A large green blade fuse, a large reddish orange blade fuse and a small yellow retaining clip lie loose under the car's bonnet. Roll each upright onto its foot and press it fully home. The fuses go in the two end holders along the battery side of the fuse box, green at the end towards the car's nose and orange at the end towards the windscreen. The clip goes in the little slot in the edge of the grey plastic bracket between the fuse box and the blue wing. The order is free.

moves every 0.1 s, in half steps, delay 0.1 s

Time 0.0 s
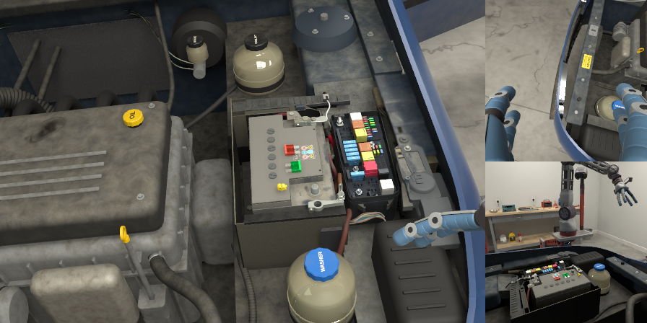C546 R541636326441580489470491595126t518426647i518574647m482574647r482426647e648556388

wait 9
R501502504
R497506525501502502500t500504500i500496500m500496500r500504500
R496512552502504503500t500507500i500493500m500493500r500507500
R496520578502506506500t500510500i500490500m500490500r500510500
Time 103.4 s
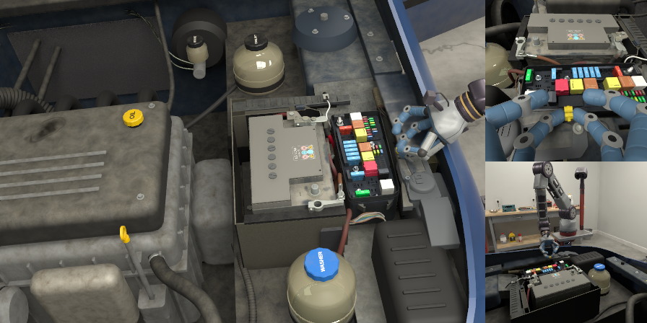C546 R562715460423563504501495600037t518473631i518527631m482515648r482492646e615582449

R500500503
R500500503
hold
hold
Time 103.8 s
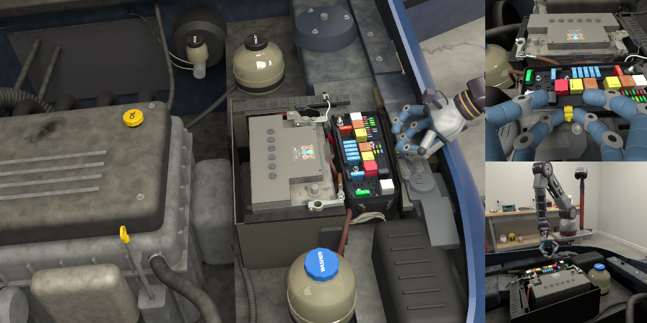C546 R562715461423564503501497600037t518473631i518527631m482514648r482492646e616582450

R498500501
hold
hold
hold
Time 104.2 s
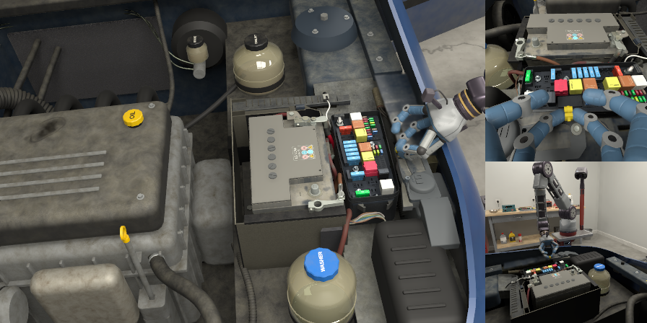C546 R561715461423564503501497600037t518473631i518527631m482514648r482492646e616582450

R500502500
hold
R500500500
hold
hold
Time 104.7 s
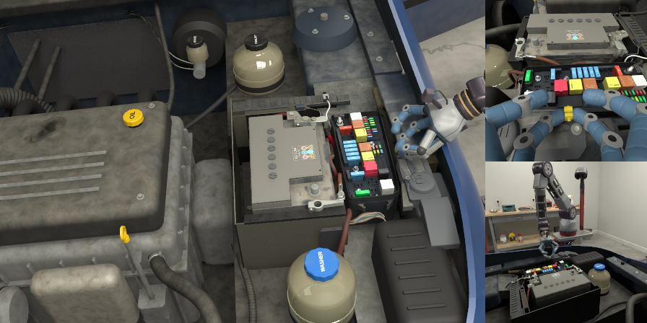C546 R561715461423564503501497600037t518473631i518527631m482514648r482492646e616582450

hold
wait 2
R500498500
R490486500
R473474498
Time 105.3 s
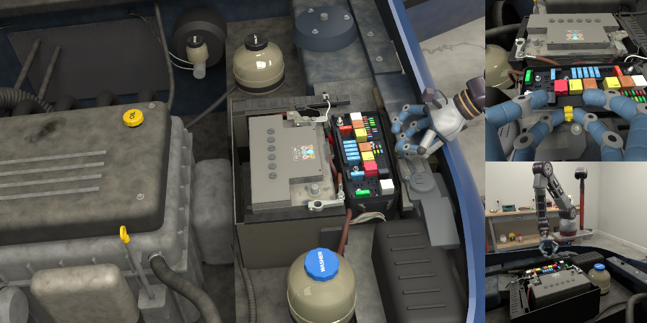C546 R561714461423564503501497600037t518473631i518527631m482514648r482492646e616581450

R445472498
R418478499
R402488499
R396492498
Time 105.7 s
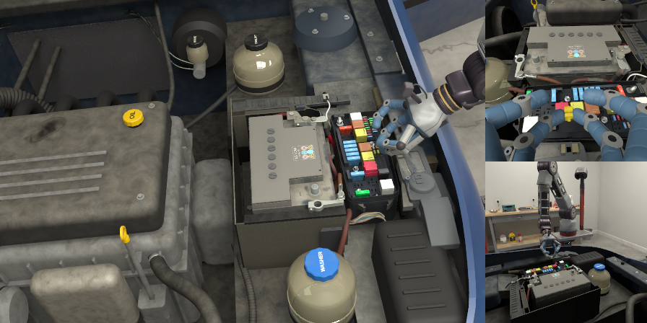C546 R548709460423564502501497600037t518473631i518527631m482514648r482492646e612578442

R393498498
R392502496503502500500
R395508497
R401508497
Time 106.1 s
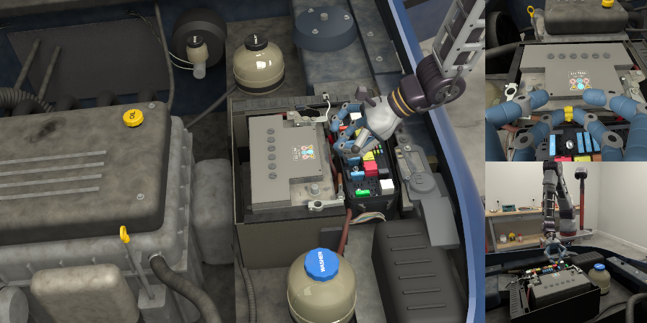C546 R525709460423564503501496600037t518473631i518527631m482514648r482492646e601581436

R415512499
R432514498
R453518499
R470520498
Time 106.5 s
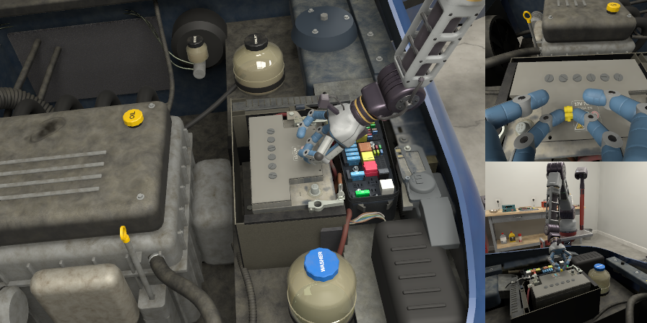C546 R508712459423564504502496600037t518473631i518527631m482514648r482492646e591586434

R487512500
R496504501
hold
hold
hold
